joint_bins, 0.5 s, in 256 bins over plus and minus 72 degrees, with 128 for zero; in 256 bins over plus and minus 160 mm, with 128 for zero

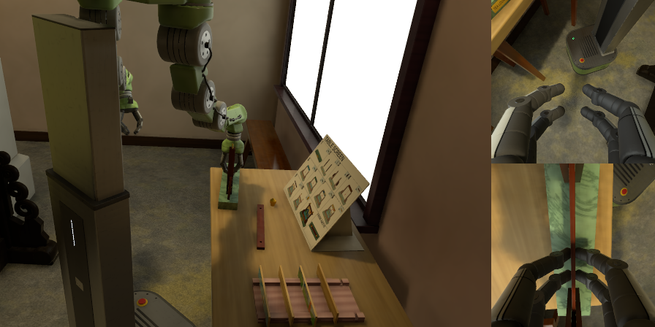R joints -24 23 20 37 151 96 44, 535 7 75, -1 -1 -100, -66 76 0, 0, tips 18 -7 146, 18 8 146, -18 8 146, -18 -8 146. L joints 51 14 42 28 131 148 50, 353 464 156, -17 -49 -85, -94 34 -1, 24, tips 19 20 146, 18 -20 147, -18 -20 146, -18 20 147. Torso joints 836. Base. Camera -617 -990 842, 70 56 -43, 65 -75 8

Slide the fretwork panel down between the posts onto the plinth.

128 130 125 126 129 125 129 0 128 115 135 128 146 138 128 143 136 128 114 135 128 128 128 128 128 128 128 48 128 128 128 128 128 128 128 128 128 128 128 128 128 128 128 128
